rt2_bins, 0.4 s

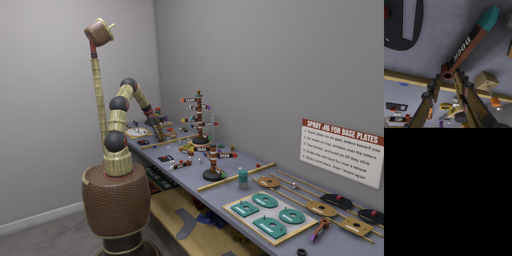R 388 530 36, 31 -38 -87, 77 63 0, 30. Base. Camera 23 -1661 761, 26 92 -28, 96 -29 -5

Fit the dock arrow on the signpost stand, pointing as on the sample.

0 126 130 138 128 128 128 214 128 128 128
